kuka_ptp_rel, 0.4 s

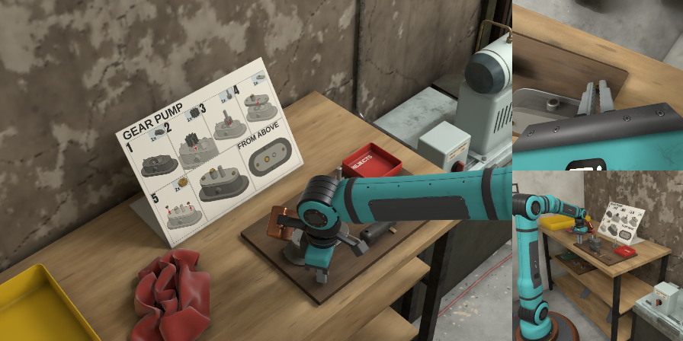R joints -10 2 109 0 69 -3, 644 103 35, -1 0 -100, -22 97 0, 9. Camera 241 895 1190, 42 -60 -69, -85 -52 -7

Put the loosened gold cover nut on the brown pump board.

PTP_REL {A1 0.00, A2 0.00, A3 0.14, A4 0.00, A5 -0.14, A6 0.01}
GRIP(0.3)
